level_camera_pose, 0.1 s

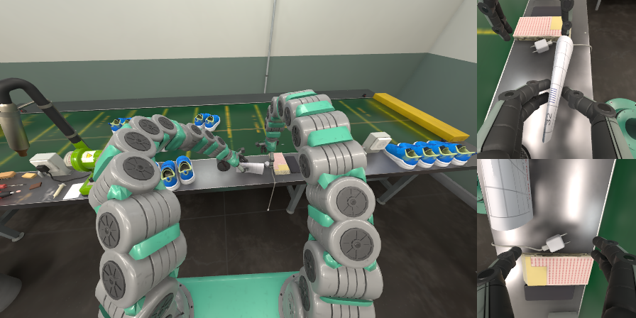R 170 649 688, -2 100 6, -20 -6 98, 110, tips 0 -64 145, 12 63 147, -12 63 146. L 45 650 617, 65 74 18, 15 10 -98, 13, tips 0 15 144, 12 -15 146, -12 -15 146. Camera 1496, 0 69 72, 100 0 0
R543662422498600506480494598110t500500500i500500500m500500500 L511662404565574518515510402013t500500500i500500500m500500500

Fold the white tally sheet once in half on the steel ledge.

R537661432498599512484488598110t500499500i500499500m500499500 L511663405563572529515526405012
